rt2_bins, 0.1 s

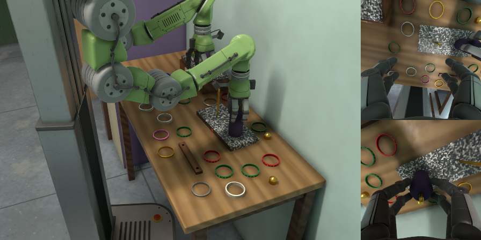R 460 27 905, 0 0 -100, 0 100 0, 38, tips 18 -27 146, 18 27 146, -18 28 146, -18 -26 146. L 348 175 1004, 0 0 -100, 46 -89 0, 100, tips 18 59 147, 18 -57 147, -18 -57 147, -18 57 147. Base. Camera 216 -999 1617, 3 82 -58, 100 -5 -2

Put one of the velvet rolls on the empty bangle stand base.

0 126 123 141 128 128 123 154 128 123 128 128 134 128 128 133 128 128 121 128 129 127 127 128 128 151 80 128 126 128 128 131 128 128 131 128 128 125 128 128 128 128
